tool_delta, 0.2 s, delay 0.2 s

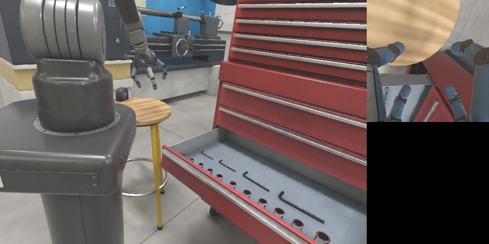R -126 226 968, 26 92 30, 90 -34 28, 100, tips 0 -58 147, 58 0 147, 0 58 146, -58 0 146. Camera 1035, 3 40 92, 100 -8 0

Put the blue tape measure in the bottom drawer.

R595424474504504501501t500500500i500500500m500500500r500500500
